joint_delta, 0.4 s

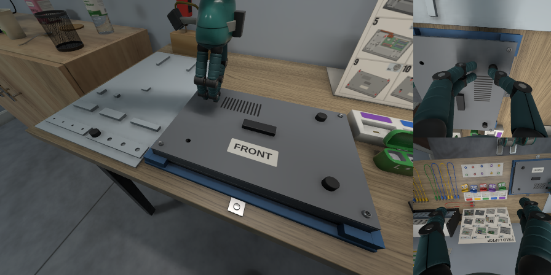R joints 150 92 -101 89 -61 115 119, 397 -388 483, 0 0 -100, 0 100 0, 126, tips 0 -75 146, 12 74 147, -12 74 147. L joints 95 51 -91 102 -92 70 71, 455 123 60, -3 0 -100, 100 0 -3, 19, tips 0 19 147, 12 -17 147, -12 -18 147. Torso joints 454. Base. Head 22 49. Camera 178 29 236, 61 24 -75, 37 -93 0

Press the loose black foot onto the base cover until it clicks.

R501500500500500501500500 L487616500622493500503505t500502500i500500500m500500500 B500500500
